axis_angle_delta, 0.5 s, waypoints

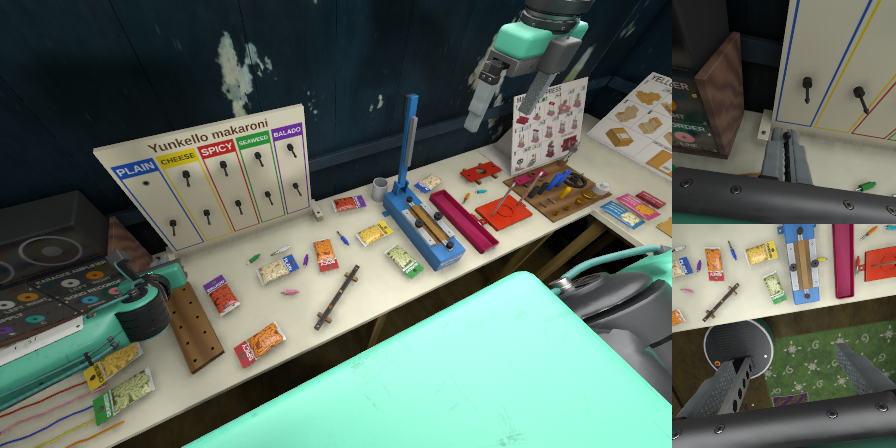R 394 -442 520, 0 0 -100, 1 -100 0, 110. L 627 200 174, 89 0 -46, 0 -100 0, 3. Base. Camera 135 -22 746, 57 -28 -78, -43 -90 1

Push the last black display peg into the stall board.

right position: 0.0 0.0 0.0; rotation: -0.36 0.82 0.45 0.1
left position: 1.5 -1.7 6.8; rotation: 0.00 -1.00 0.00 34.9; gripper: 0.0
base: 0.0 0.0 0.0
